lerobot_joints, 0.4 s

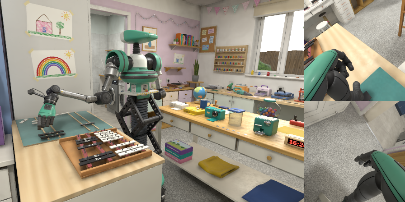R joints -15 8 0 138 0 -97 0, 316 -242 64, -24 -14 -96, 97 1 -24, 96, tips 15 -12 123, 21 106 124, 4 106 125, -13 107 122, -28 104 102. L joints -11 27 92 82 -14 -81 67, -94 802 80, 11 22 -97, 89 -46 0, 16, tips 17 -25 107, 17 -69 108, 7 -44 74, -10 -40 66, -21 -40 59. Torso joints 322. Base. Camera -1146 1140 442, 64 -74 -20, -75 -66 3
{"right_j1.pos": -15.0, "right_j2.pos": 7.8, "right_j3.pos": 0.1, "right_j4.pos": 138.3, "right_j5.pos": -0.2, "right_j6.pos": -97.2, "right_j7.pos": -0.4, "right_grip.pos": 100, "right_thumb_x.pos": 15.0, "right_thumb_y.pos": -12.1, "right_thumb_z.pos": 123.1, "right_index_x.pos": 21.1, "right_index_y.pos": 105.7, "right_index_z.pos": 124.2, "right_middle_x.pos": 4.0, "right_middle_y.pos": 106.3, "right_middle_z.pos": 125.3, "right_ring_x.pos": -12.5, "right_ring_y.pos": 106.7, "right_ring_z.pos": 121.6, "right_little_x.pos": -28.1, "right_little_y.pos": 104.4, "right_little_z.pos": 102.2, "left_j1.pos": -11.5, "left_j2.pos": 26.7, "left_j3.pos": 92.3, "left_j4.pos": 82.4, "left_j5.pos": -13.8, "left_j6.pos": -80.9, "left_j7.pos": 67.3, "left_grip.pos": 17, "left_thumb_x.pos": 17.2, "left_thumb_y.pos": -24.9, "left_thumb_z.pos": 106.6, "left_index_x.pos": 17.0, "left_index_y.pos": -68.8, "left_index_z.pos": 108.2, "left_middle_x.pos": 6.5, "left_middle_y.pos": -43.8, "left_middle_z.pos": 74.1, "left_ring_x.pos": -9.7, "left_ring_y.pos": -40.5, "left_ring_z.pos": 65.8, "left_little_x.pos": -21.1, "left_little_y.pos": -39.5, "left_little_z.pos": 59.1, "t1.pos": 322.3, "forward.pos": 0.0, "left.pos": 0.0, "turn_left.pos": 0.0}

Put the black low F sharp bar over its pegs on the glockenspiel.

{"right_j1.pos": -14.9, "right_j2.pos": 7.8, "right_j3.pos": 0.1, "right_j4.pos": 138.3, "right_j5.pos": -0.1, "right_j6.pos": -97.3, "right_j7.pos": -0.4, "right_grip.pos": 100, "right_thumb_x.pos": 14.9, "right_thumb_y.pos": -12.0, "right_thumb_z.pos": 123.1, "right_index_x.pos": 21.1, "right_index_y.pos": 105.6, "right_index_z.pos": 124.3, "right_middle_x.pos": 3.9, "right_middle_y.pos": 106.3, "right_middle_z.pos": 125.3, "right_ring_x.pos": -12.6, "right_ring_y.pos": 106.7, "right_ring_z.pos": 121.6, "right_little_x.pos": -28.2, "right_little_y.pos": 104.3, "right_little_z.pos": 102.2, "left_j1.pos": -3.6, "left_j2.pos": 17.9, "left_j3.pos": 83.5, "left_j4.pos": 97.0, "left_j5.pos": -26.0, "left_j6.pos": -96.0, "left_j7.pos": 80.0, "left_grip.pos": 18, "left_thumb_x.pos": 17.2, "left_thumb_y.pos": -24.3, "left_thumb_z.pos": 106.6, "left_index_x.pos": 17.0, "left_index_y.pos": -68.9, "left_index_z.pos": 108.1, "left_middle_x.pos": 6.5, "left_middle_y.pos": -43.2, "left_middle_z.pos": 73.5, "left_ring_x.pos": -9.8, "left_ring_y.pos": -40.5, "left_ring_z.pos": 65.3, "left_little_x.pos": -20.9, "left_little_y.pos": -39.8, "left_little_z.pos": 58.7, "t1.pos": 322.3, "forward.pos": 0.0, "left.pos": 0.0, "turn_left.pos": 0.0}
